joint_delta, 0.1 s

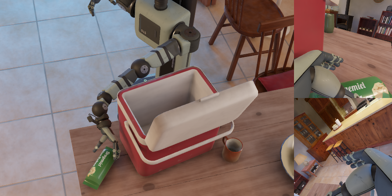R joints 154 35 94 108 63 3 67, 433 -2 529, 41 91 -10, 89 -42 -16, 81, tips 13 -10 103, 18 89 104, 3 90 105, -11 90 102. L joints 90 -14 -39 23 40 -46 115, 754 327 103, 78 31 -54, 34 -94 -4, 81, tips 13 10 103, 18 -89 104, 3 -89 105, -11 -90 102. Torso joints 571. Camera 1388 1081 1727, -48 -40 -78, -68 73 4

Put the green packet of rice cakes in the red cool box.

R500501500501500500500500 L470504520508507552503500
